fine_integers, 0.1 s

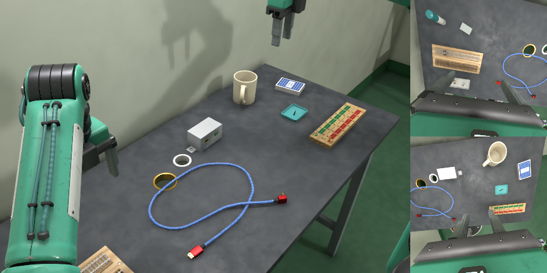R 613 -292 323, 0 0 -100, 7 -100 0, 47. L 615 319 239, 0 0 -100, 0 -100 0, 110. Camera 138 525 741, 52 -58 -63, -74 -67 0
61254,-29196,32325,31387,1106,-35,4682,61459,31929,23875,-31412,-30,39,11000

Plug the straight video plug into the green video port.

60089,-24791,30044,31259,3022,-49,4617,61449,31978,23893,-31417,-32,20,11000
